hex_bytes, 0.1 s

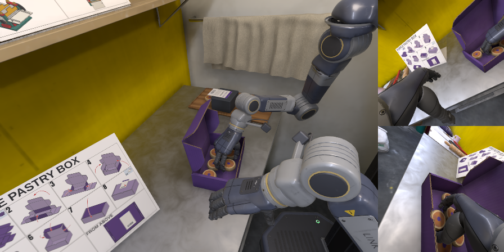R 80 612 543, 0 100 0, -78 0 -62, 62, tips 15 8 124, 24 85 125, 7 86 125, -10 40 66, -21 39 60. L 66 446 247, 0 100 0, 92 0 -40, 96, tips 15 12 123, 21 -106 124, 4 -106 125, -13 -107 122, -28 -104 102. Base. Camera 640, -7 61 79, 99 12 0

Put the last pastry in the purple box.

8017FF74D80080080050D7FE7E1800800831800801824800800800800800800800800800800800800800000800800800800800800800800800800800800800800800800800800
